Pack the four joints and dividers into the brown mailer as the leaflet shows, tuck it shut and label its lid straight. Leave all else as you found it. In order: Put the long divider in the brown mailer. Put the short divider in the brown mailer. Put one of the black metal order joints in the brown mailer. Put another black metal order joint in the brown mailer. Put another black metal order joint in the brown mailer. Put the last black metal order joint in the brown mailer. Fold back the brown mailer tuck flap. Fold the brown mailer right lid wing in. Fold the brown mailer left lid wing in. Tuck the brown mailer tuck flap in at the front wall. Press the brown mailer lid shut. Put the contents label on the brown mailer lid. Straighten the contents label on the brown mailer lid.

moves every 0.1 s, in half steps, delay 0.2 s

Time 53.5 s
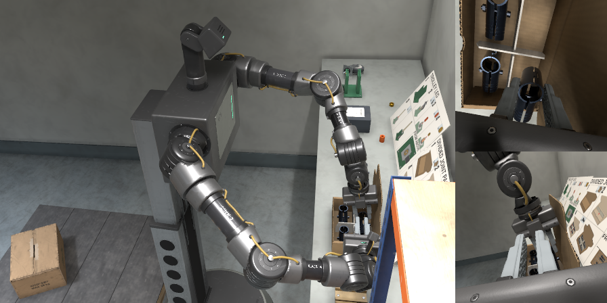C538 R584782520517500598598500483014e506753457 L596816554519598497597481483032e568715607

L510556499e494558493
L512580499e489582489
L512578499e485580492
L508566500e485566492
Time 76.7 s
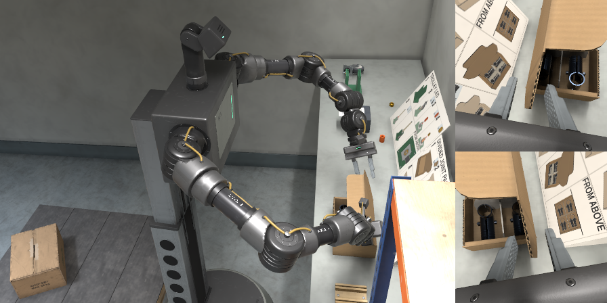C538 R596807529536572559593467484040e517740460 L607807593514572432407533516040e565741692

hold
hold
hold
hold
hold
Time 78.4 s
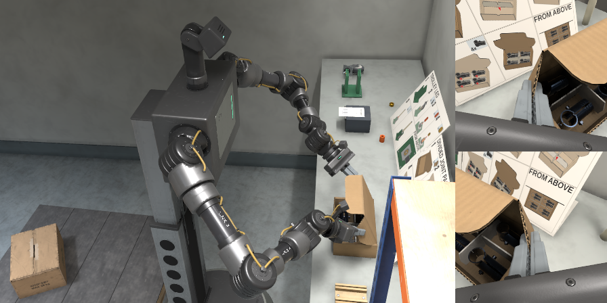C538 R590809533583550524540476412002e496770461 L600809591570550449433524430002e546772693

R494506516524548489500 L488508487475452499500e450596385
R498504515525548493500 L490508486475452501500e443586375
R500504516526546495500 L491508484476452502500e429582368
R500506515522542496500 L494508485478458502500e422570380
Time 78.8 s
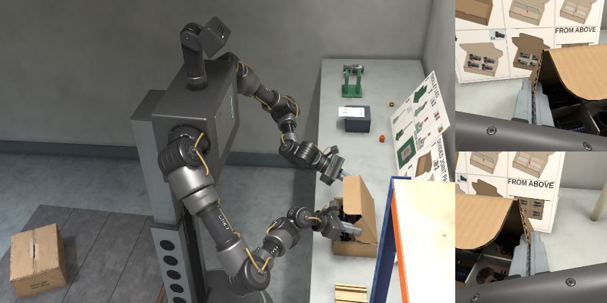C538 R588810535591541499504489401002e495785477 L598810589586541470463511408002e537790674

R499504513517534495500e502546597 L493508489482466501500e428552406
R496504509509520489500e484538569 L493506496488480493500e442534447
R491506507503510482500e468532542 L487510499491490484500
R485514504499504473500e455532525 L482516503493496475500e450522506
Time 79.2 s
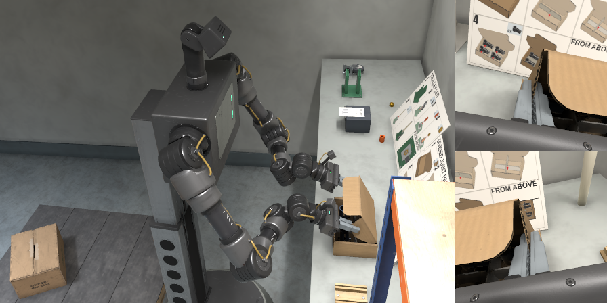C538 R588812537590539482480501402002e495794496 L597812587591539486485499401002e524801655

R483520505497504468500e446534529 L480522503493496469500e439522506
R483522505497502466500e443534532 L482526503493496467500e434524500
R485520504497502466500e448530537 L484522502493498467500e440518494
R486516504496502470500e454526537 L486520502492498471500e445516488
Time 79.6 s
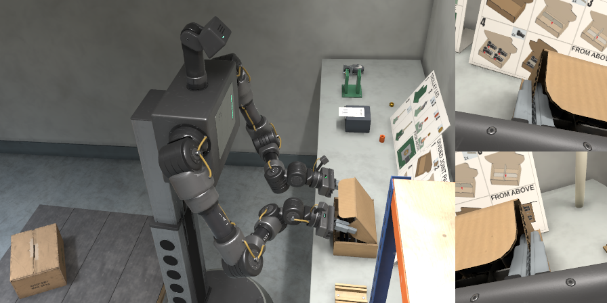C538 R585815538596521480479504402002e486800501 L594815588597520486487497401002e514805656

R488512503498502476500e462522535 L490516501493498475500e452514484
R492508502500502484500e476514525 L494510500
Re489506511 L496506499
hold
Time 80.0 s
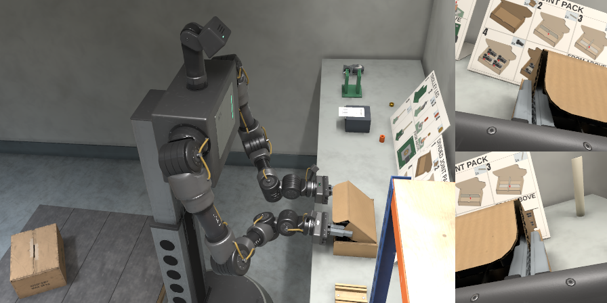C538 R583818539598505479478505402002e479804507 L592818588599505486487495401002e505807654

hold
hold
hold
hold
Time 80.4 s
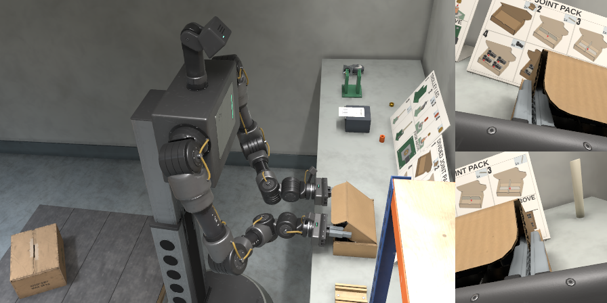C538 R583819539598504478478505403002e479804507 L592818588599504487487495401002e505807654

R501494502
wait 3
R498498501500500500540
R498498501500500500540
R498498501499498498540
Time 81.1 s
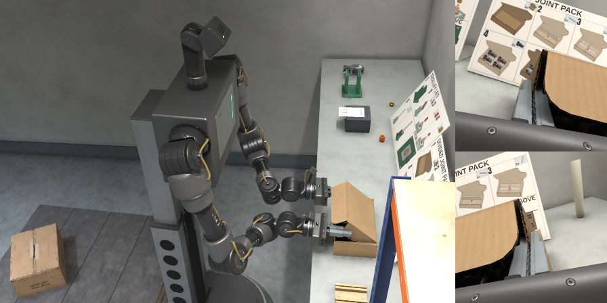C538 R583818539597504478478505403002e479804507 L592818588599504487487494401002e505807654

R498500501499498498540
R498500499500500500540
R500500500500500500540
R500500500500500500540
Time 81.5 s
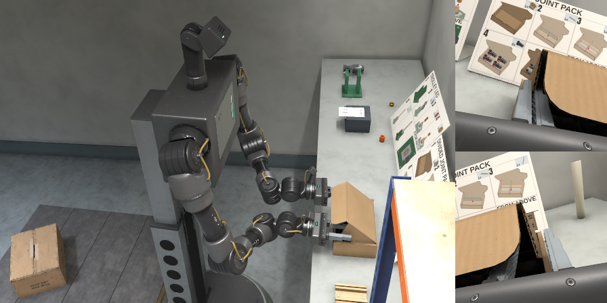C538 R583818539598503479479505402043e479804507 L592818588599504487487495401002e505807654

R500500500500500500540
R499500498500500500531
hold
R500500500500500500500
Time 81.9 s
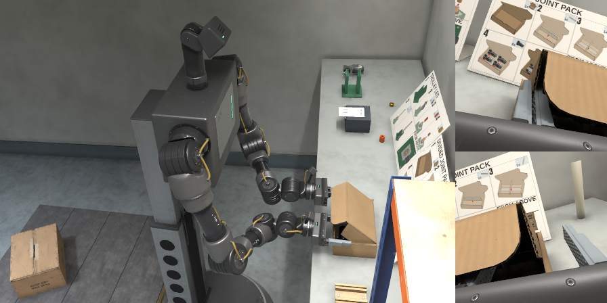C538 R583818539598504479478505402108e479804507 L592818588599504487487495401002e505807654

hold
hold
R498500501
R492500500
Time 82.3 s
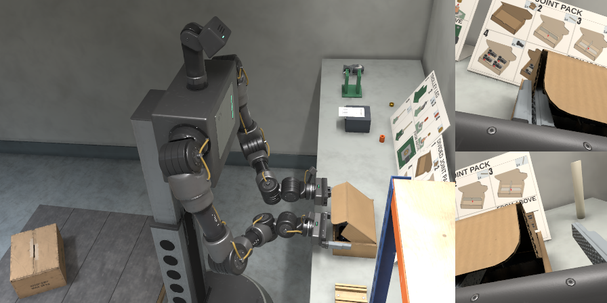C538 R583818539598504479478505402110e479804507 L592818588599504487487495401002e505807654

R469500507
R443498511501498502500e445514505
R419490516500492506500
R414480513495484514500
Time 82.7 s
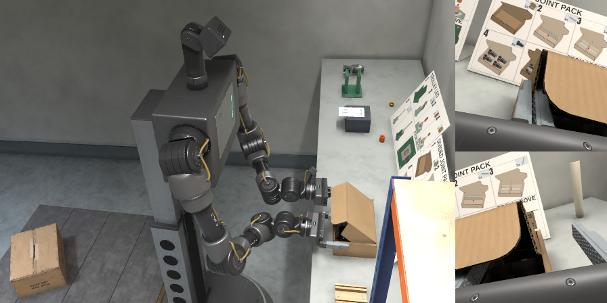C538 R578818540598504479479505402110e474805507 L592818588599504487487495401002e505807654

R439468504491470529500
R472458497489454542500
R496452493488448547500
R505456496487446545500e570404338
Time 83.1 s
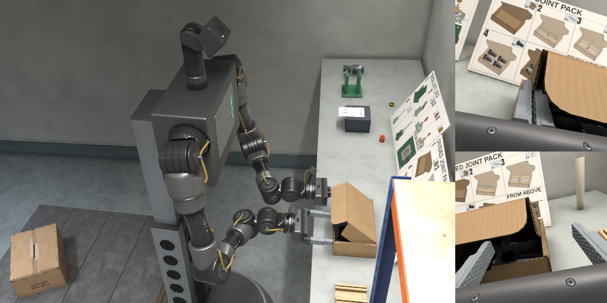C538 R566813542598520496496499400110e466803493 L592818588599505487487495401002e505807654

R509466502488450541500e597372339
R515476502489456534500e618338347
R517484502492460531500e626320378
R517490502492462531500e624316414 L500500500499500498500
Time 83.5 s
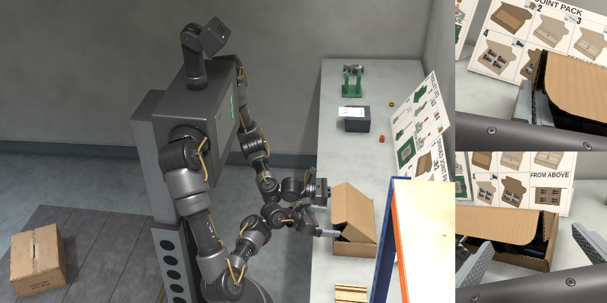C538 R568805543586545523529495404110e481782465 L592818588599504487487495401002e505807654

R526494505493454533500e617328451
R536498511492446538500
R546502516493438543500
R549500520494434545500 L500498500
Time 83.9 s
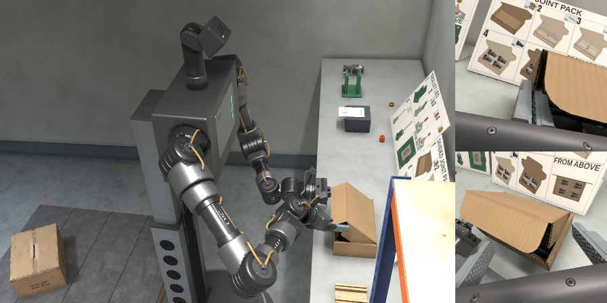C538 R572804545567561543556498417110e503752454 L592818588599504487487495401002e505807654

R552494523498430544500
R552490525503428541500
R547492527506432538500
R541496528510436535500e611436640
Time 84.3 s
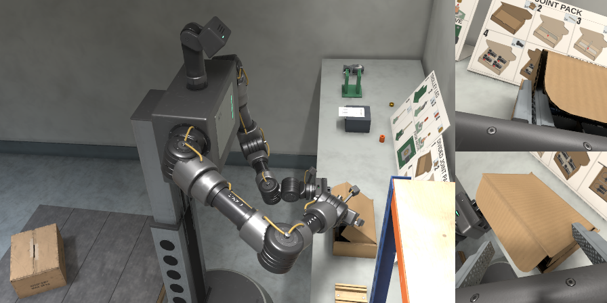C538 R583804549518574564587519454110e521737464 L592818588599504487487495401002e505807654

R530504535507448527500
R517520541504466515500
R503536547502482508500
R493542543
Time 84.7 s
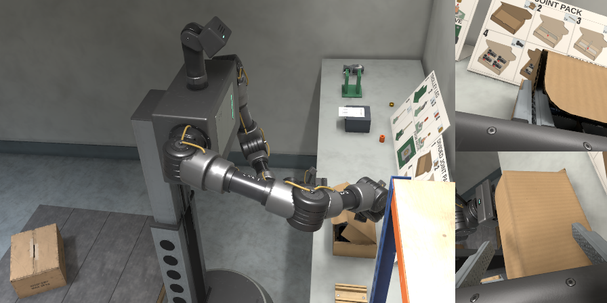C538 R588805555487572568592534482110e539729489 L592818588599504487487495401002e505807654

R494532531
R496518516
hold
hold
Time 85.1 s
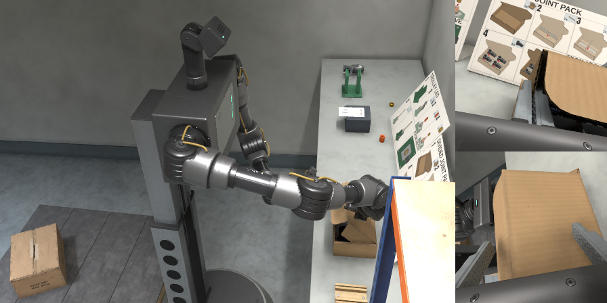C538 R587811562484571568592536485110e541733497 L592818588599504487487495401002e505807654

hold
hold
hold
R500502500
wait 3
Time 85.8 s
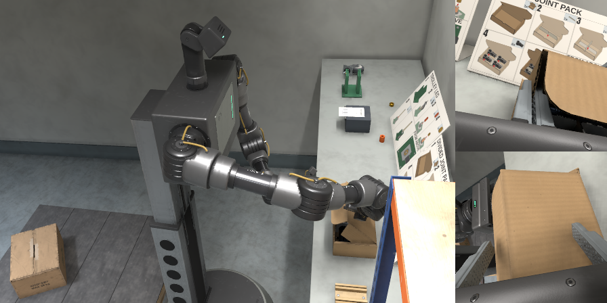C538 R587811562484571568592536485110e541733497 L592818588599504487487495401002e505807654

L500500500499500498522
hold
hold
L500500500
L496498501
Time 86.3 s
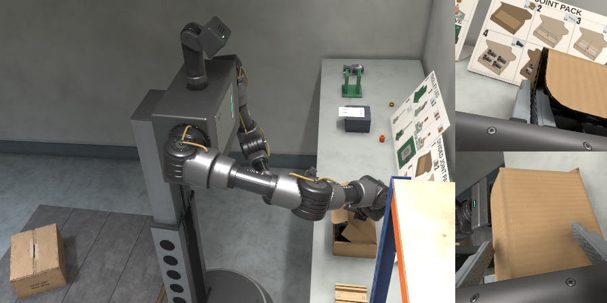C538 R587811562484571568592536485110e541733497 L592818588599504487487495401019e505807654

L476498504
L451496509502500499500e447510512
R496506499498500494500 L432488523509508504500e440508546
R492512500497500488500 L430474540518518505500
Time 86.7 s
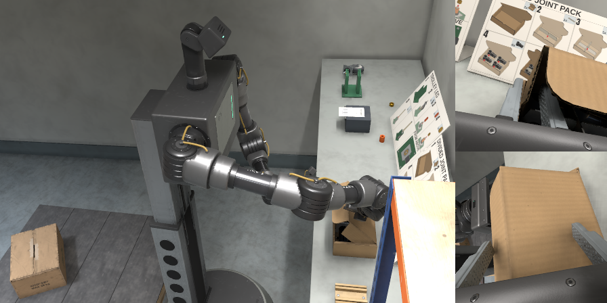C538 R587811562484571568592536485110e541733497 L588818589599504487487495401024e501808655

R490516501495500483500 L447460562530532510500
R488518503497500482500 L463452577539540514500
R488518503497500482500 L476448579544544515500
R488518503498500484500 L479450574541544514500
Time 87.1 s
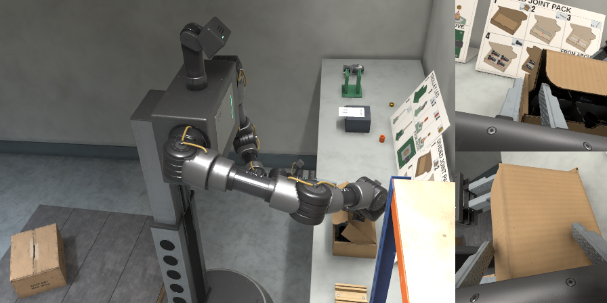C538 R586813562490574567595527484110e538735491 L578813596596511474473507404024e498805678

R488518501496500485500 L483460559532536510500
R488516501498500486500 L487470543525526508500
R490512501 L494484524514514505500
hold
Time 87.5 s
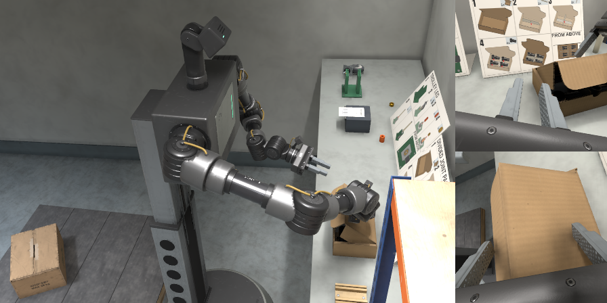C538 R584816562500576565598514483110e535737485 L573804610584529455447527419024e506790703

hold
hold
R502508499497500497476
R508512498497500490500
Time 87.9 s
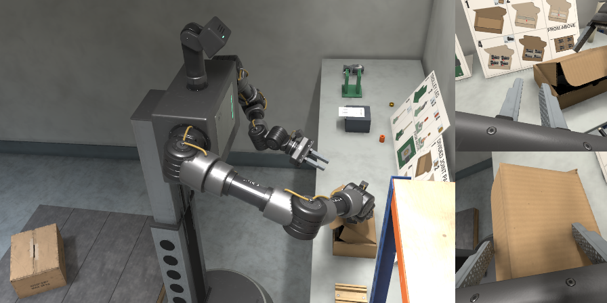C538 R584816562501576566598512483110e535738484 L573803612583531453445529421024e508788706

R514512496497500488500
R514510496497500488500
R508510498
L500500500
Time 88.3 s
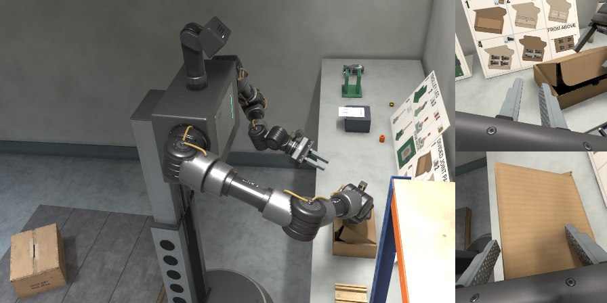C538 R586818562507576564598505483086e534738483 L573803612583531453445529421024e508788706

R501506498500500500500
hold
R499504498
hold
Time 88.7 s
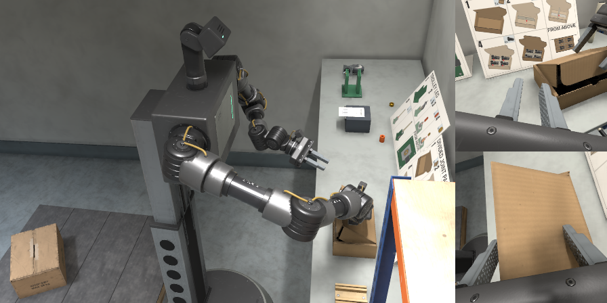C538 R587818562508576564599503483086e534739483 L573803612583531453445529421024e508788706

hold
R498506501499500498500
R498510501498500494500
R496512501498500494500
R496512501498500494500
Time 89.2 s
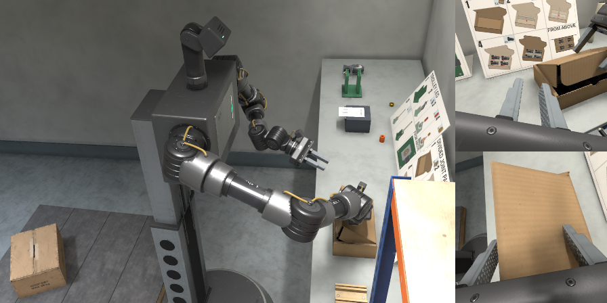C538 R586819562510576564599501483086e533739483 L573803612583531453445529421024e508788706

R498512501
R498512501499500502500
R496512501
R494512500
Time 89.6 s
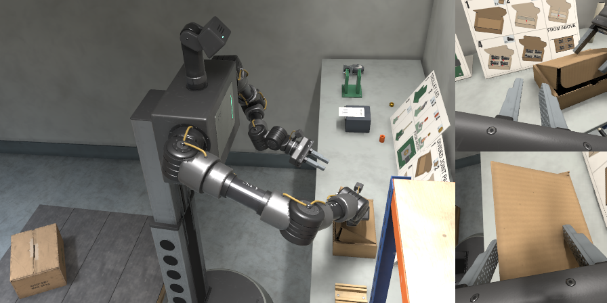C538 R586820562512576563599498483086e533740482 L573803612583531453445529421024e508788706

R492512500
R490512501
R488512501502500506500
R486512502501500510500
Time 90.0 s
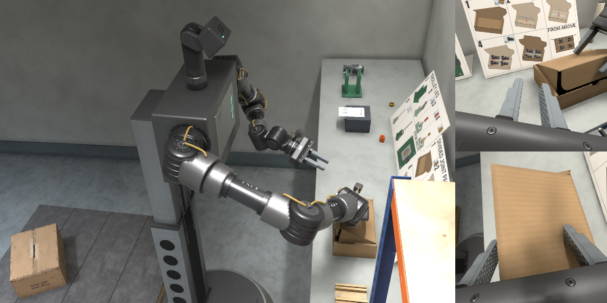C538 R586820562512577563599498483087e532741482 L573803612583531453445529421024e508788706

R488512501502500514500
R492512502503500518500
R494516502503500520500 L500500500
R496516501501498520500
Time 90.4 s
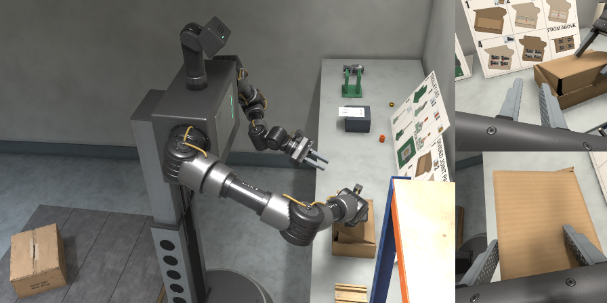C538 R584821562508576564598504483086e533741483 L573803612583531453445529421024e508788706

R496514501500498516500
R496514501500500516500
hold
R496514501501500510500
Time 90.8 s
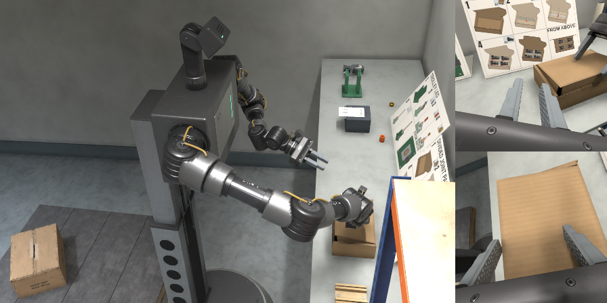C538 R584822562502576565598512483086e534741486 L573803612583531453445529421024e508788706

hold
hold
hold
R498498501499500502460
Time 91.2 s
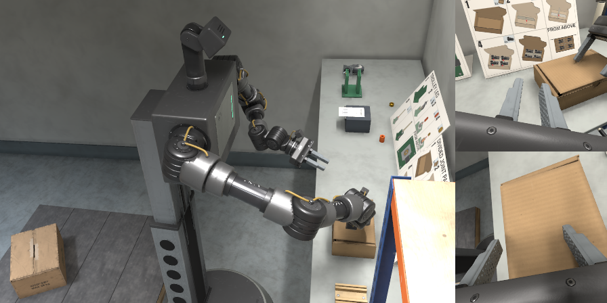C538 R584823562499575566597515483086e535742487 L573803612583531453445529421024e508788706

R497490503500500500460
R499484513497500488460
R500480521496500476460
R488490524495500474460
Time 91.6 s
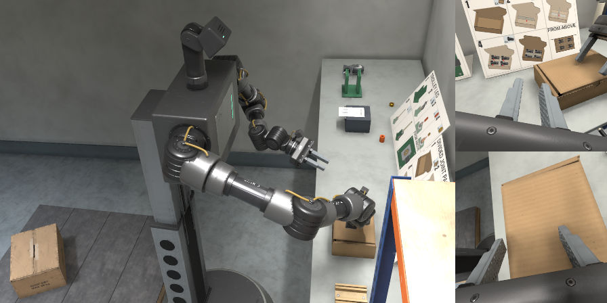C538 R584821563503576565598511483053e535741486 L573803612583531453445528421024e508788706

R474504520497500482460
R470518512500500492460
R475524507501500498471
R486526502e493512498
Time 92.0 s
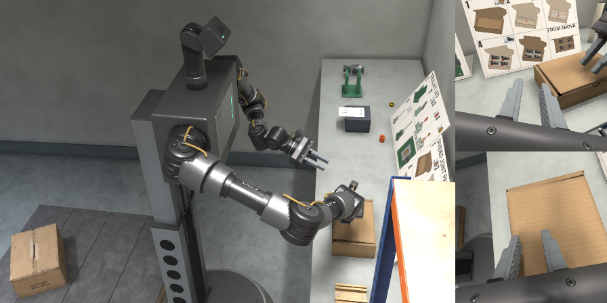C538 R580822567511577563599500483008e532743482 L573803612583531453445529421024e508788706

R492522502500500500500
R496514501
hold
hold
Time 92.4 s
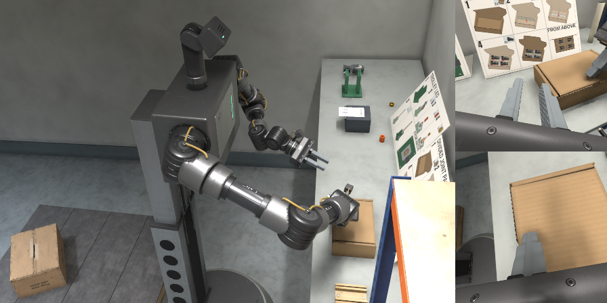C538 R579826567511577563598500483000e531745482 L573803612583531453445529421024e508788706

hold
R499476496500502500500 L502498531506502498522e511470532
R504452484500506500500 L503496565513504494500e514438567
R521440449500522500500 L504492607519508493500
